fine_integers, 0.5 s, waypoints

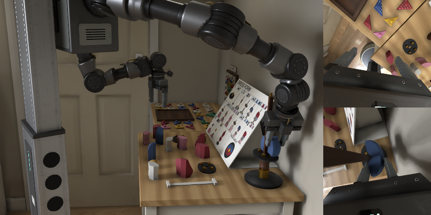R 489 -603 151, 22 36 -91, 87 -49 1, 38. L 451 74 142, 0 0 -100, 0 -100 0, 110. Base. Camera -397 -1294 556, 52 81 -26, 84 -53 1
48931,-60321,15062,-24842,-14506,-5576,3818,45088,7441,14152,31401,-6,3,11000,0,0,0

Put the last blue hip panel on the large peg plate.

48951,-60316,13853,-24874,-14473,-5606,3382,45094,7446,14147,31399,-5,6,11000,-2,-4,-4
